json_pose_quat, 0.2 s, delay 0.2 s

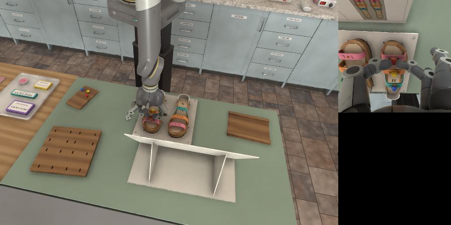R 380 300 84, -1 0 -100, 33 -94 0, 8, tips 0 -19 158, 30 95 176, 0 13 160, -30 96 176. Base. Camera 919 664 847, -59 -30 -75, -51 86 6
{"arm": {"position": [0.380, 0.300, 0.084], "rotation": [0.001, 0.986, 0.168, -0.003], "gripper": 0.008, "thumb": [0.000, -0.019, 0.158], "index": [0.030, 0.095, 0.176], "middle": [0.000, 0.013, 0.160], "ring": [-0.030, 0.096, 0.176]}, "base": [0.000, 0.000, 0.000]}

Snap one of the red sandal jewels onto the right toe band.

{"arm": {"position": [0.380, 0.301, 0.071], "rotation": [0.001, 0.986, 0.168, -0.002], "gripper": 0.000, "thumb": [0.000, -0.015, 0.155], "middle": [0.000, 0.005, 0.156]}}
